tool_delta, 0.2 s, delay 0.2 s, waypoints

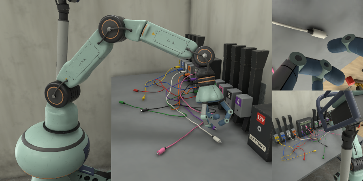R 257 395 681, 11 94 -33, 30 -35 -89, 35, tips 0 28 103, 20 12 133, -21 12 132. Base. Camera 447, -2 33 94, 100 6 0

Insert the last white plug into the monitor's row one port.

R503479536501502495501t500500500i500500500m500500500 B500499500
